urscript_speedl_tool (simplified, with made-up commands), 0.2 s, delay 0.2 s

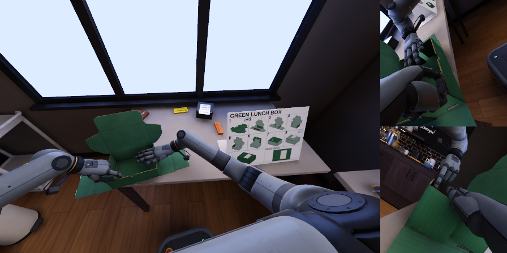R -189 636 334, -45 85 -26, -86 -50 -13, 26, tips 51 105 74, 33 142 96, 6 153 101, -22 144 97. L -384 579 229, -14 99 -5, -89 -14 -43, 0, tips 35 -77 95, 30 -111 120, 6 -40 65, -13 -37 60. Base. Head -14 46. Camera 1427, 0 72 70, 100 0 0

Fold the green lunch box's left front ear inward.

right: speedl(in_tool([0.000, 0.000, 0.000, 0.00, 0.00, 0.00]), a=5)
right: rq_move(183)
right: set_thumb([0.000, 0.000, 0.000])
right: set_index([0.000, 0.000, 0.000])
right: set_middle([0.000, 0.000, 0.000])
right: set_ring([0.000, 0.000, 0.000])
left: speedl(in_tool([-0.083, 0.086, -0.083, 0.02, 0.03, -0.29]), a=5)
left: rq_move(255)
left: set_thumb([0.000, 0.000, 0.000])
left: set_index([0.000, 0.000, 0.000])
left: set_middle([0.000, 0.000, 0.000])
left: set_ring([0.000, 0.000, 0.000])
set_base([0.000, 0.000, 0.00])
set_head([0.00, 0.00])
